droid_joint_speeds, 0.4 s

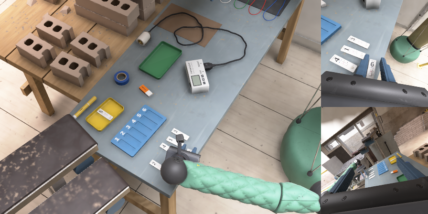R joints -8 82 20 133 62 -21 -133, 671 -387 317, 86 51 -7, 47 -83 -30, 110. L joints 67 22 -54 64 -71 105 -87, 891 64 35, -50 -58 -65, -76 65 0, 29. Torso joints 548. Camera 1200 737 1424, -17 -53 -83, -94 34 -3

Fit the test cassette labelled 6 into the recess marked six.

[0.00, 0.00, 0.00, 0.00, 0.00, 0.00, 0.00, 0.00, -0.01, 0.02, -0.08, 0.02, 0.03, -0.07, -0.03, 0.76, -0.001]
